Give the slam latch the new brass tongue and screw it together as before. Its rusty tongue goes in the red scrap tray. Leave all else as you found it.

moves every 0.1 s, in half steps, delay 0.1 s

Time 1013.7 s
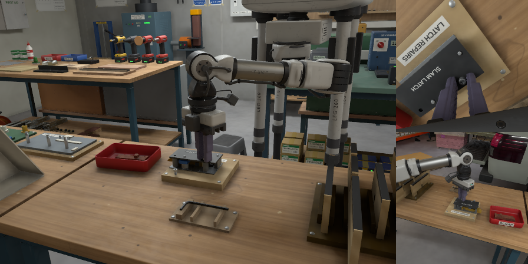C519 R502588447500600500570500428015e587543474

R500500500500386500500
R500500500500372500500
R500500500500370500500
R500500500500370500500
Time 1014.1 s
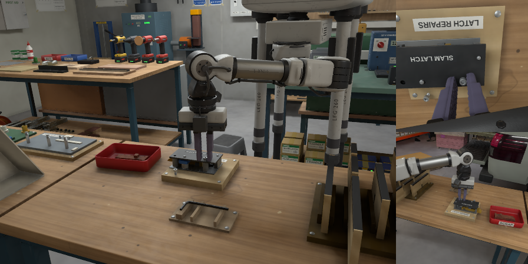C519 R502588447500600500600500490015e587541474

R500500500499370502500
R500500500499370502500
R500500500500368500500
R500500500500368500500e502496501
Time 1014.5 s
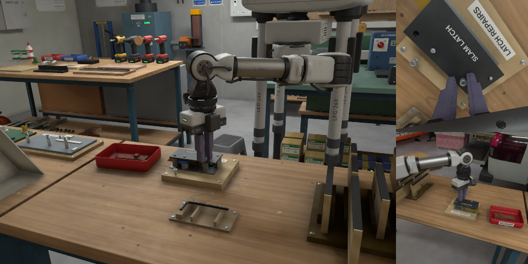C519 R502588447500600500570500572015e587539475

R500500500500370500500
R500498500500370500500
R500498500500370500500
R500500500499370502500
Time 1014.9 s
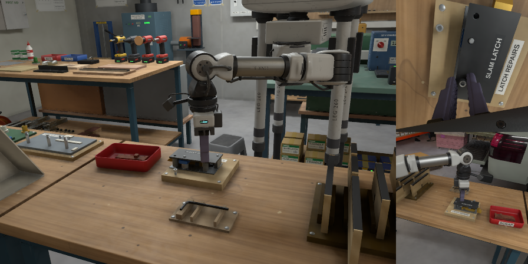C519 R502587447500600500487500599015e587537475

R500502500499370502500
R500500500500370500500
R500498500500370500500
R500500500500370500500
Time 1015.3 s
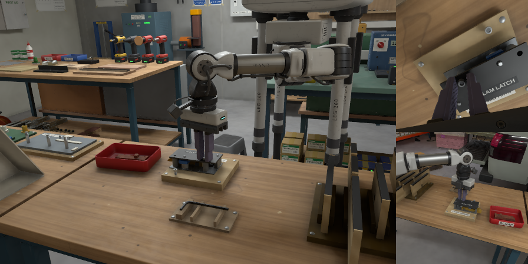C519 R502587447500600500415500552015e588534476

R500498500500368500500
R500500500500368500500
R500500500500370500500
R500500500500370500500
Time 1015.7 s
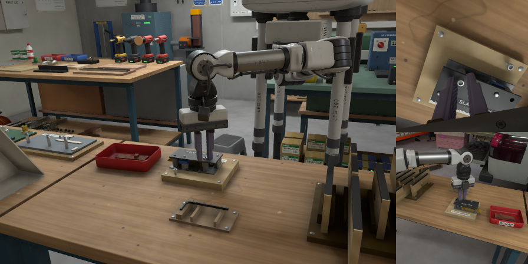C519 R502587447500600500411500455015e587529477

R500498500500370500500
R500498500500370500500
R500500500500396500492
R500500500500444500500
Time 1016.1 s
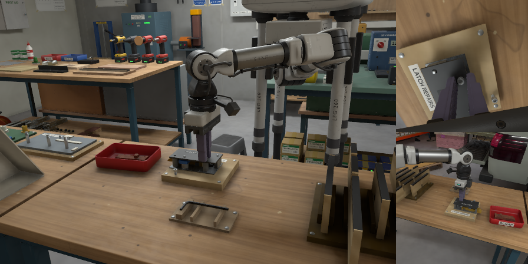C519 R502587447500600500467500406015e587525478

hold
hold
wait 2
R500500497500500500497
hold
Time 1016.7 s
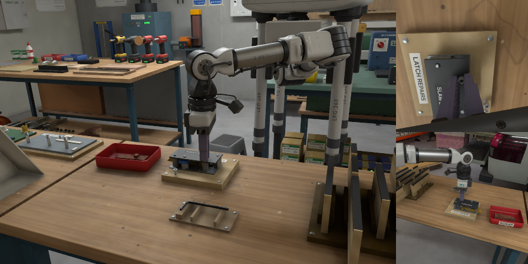C519 R502587448500600501481501402009e586523479

hold
R500500497498550499500
R500500497500600500500
R500500497500628500500
R500500497499630502500
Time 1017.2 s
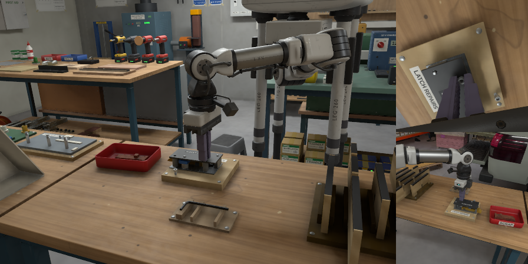C519 R502587448500600501434501425009e586526478

R500500497499632502500
R498500496499632502500
R498500496500632500500
R498500496499632502500
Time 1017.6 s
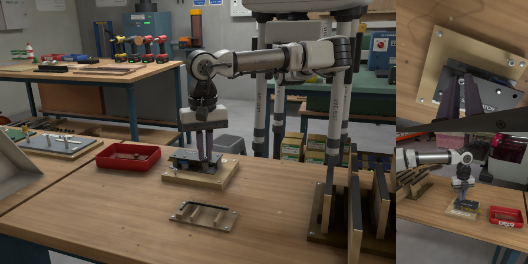C519 R502587448501600501400501504009e587530477

R497500495499632502500e501528493
R495500496500632503500
R495500496500632503500
R495500496499632502500
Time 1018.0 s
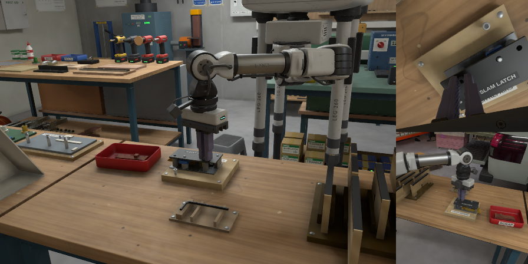C519 R503587448501600501441500581009e588535476

R495500496499632502500
R494500498500634503500
R494500498500634503500
R493500499500632503500
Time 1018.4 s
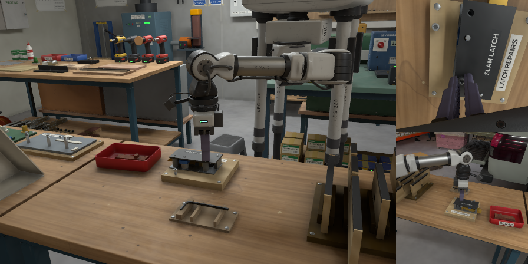C519 R503587447500600500526499596009e588538475

R494500500500632500500
R494500500502632501500
R494502500502634501500
R496502502502624501500
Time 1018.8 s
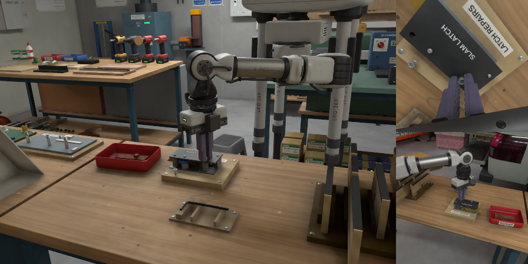C519 R502587447501600500586499550009e587539475

R497502500500584503500
hold
R497502500499510502500
hold
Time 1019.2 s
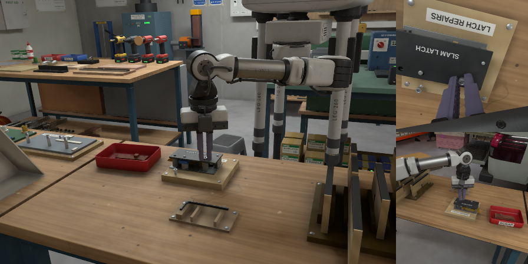C519 R502587448500600500600500505009e587541475

hold
R497502500500502500511
hold
hold
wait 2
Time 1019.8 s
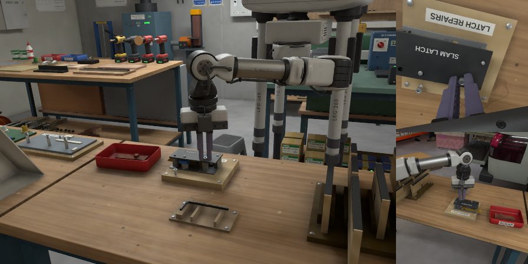C519 R502587448500600500600500504020e587541475

R498500499
hold
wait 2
R502484501500454500500
R500470500500408500500
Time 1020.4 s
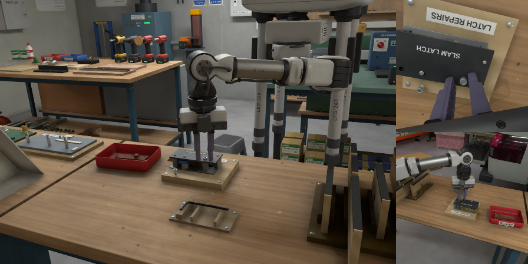C519 R502587447500600500599500513020e587540475

R498466499500382500500
R497478500500380500500
R494490498500380500500
R490496499500380500500
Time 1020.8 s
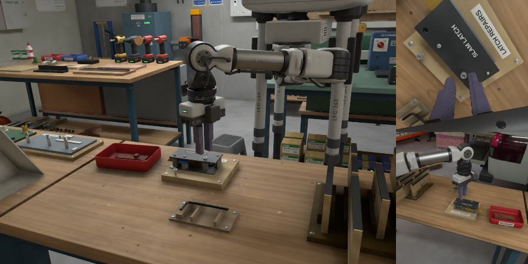C519 R501582447500600500558500581020e586535475

R486500498500380500500e486494501
R481500497500380500500
R477500496500380500500
R473500495500380500500
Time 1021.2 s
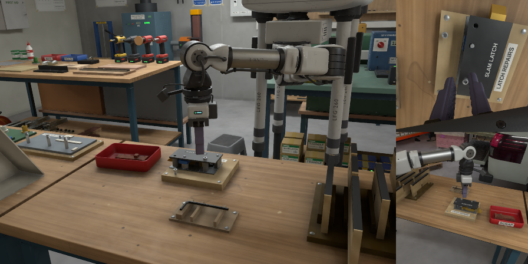C519 R498582447500600501480499598020e582533476

R470500495500380500500
R468500494500380500500
R466498494498382499500
R466500494498380499500
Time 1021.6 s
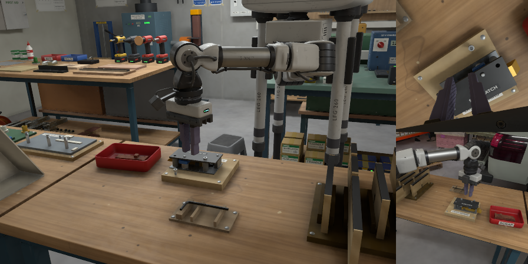C519 R492582445500600501414499552020e576531477

R467500495497380500500
R471500494499380502500
R476500495500380500500
R480502496500380500500
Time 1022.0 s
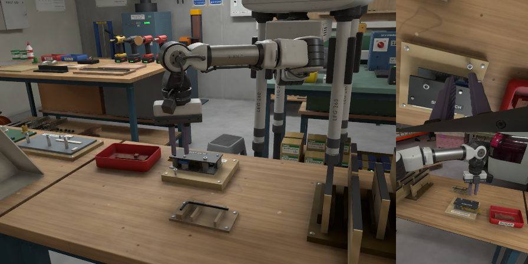C519 R486582444500600501404500472020e569529478

R483508498500380500500
R489514498500380500500
R491524498500380500500
R494530498500388500500
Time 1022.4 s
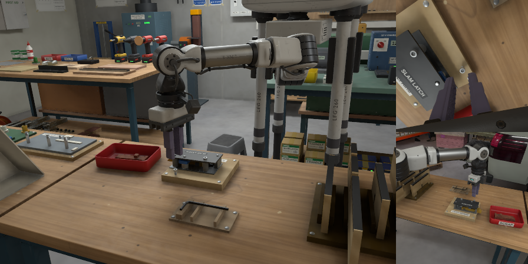C519 R483584444499600501446500416020e566527479

R497522500500426500500
hold
hold
hold
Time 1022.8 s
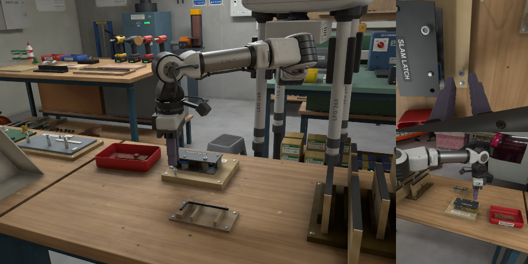C519 R483587444500600501487501401020e566527479

hold
R503504500498500499500
R504512501
R503524500
R503532500
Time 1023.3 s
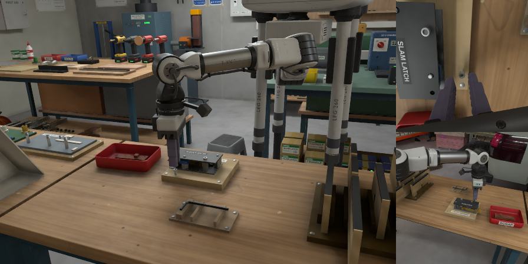C519 R483588444500600500486500401020e566527479

R500528500
R500514500
hold
hold
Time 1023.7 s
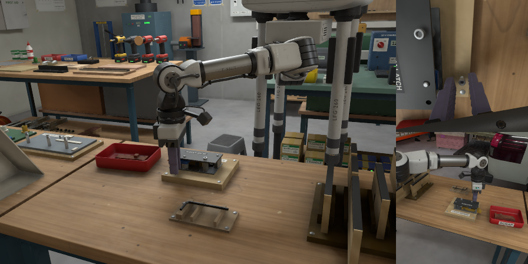C519 R483593444500600500486500401020e566529478

R500500500500500500480
hold
hold
hold
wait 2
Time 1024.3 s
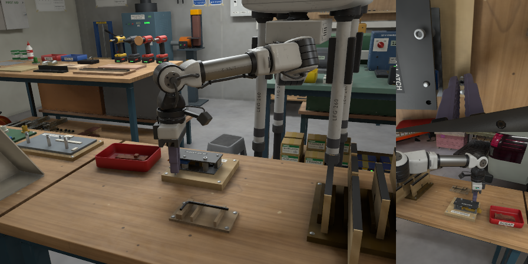C519 R483593444500600500486500401008e566529478

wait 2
R500492500
R500482503
R499458510500504500500
R499440523500508500500
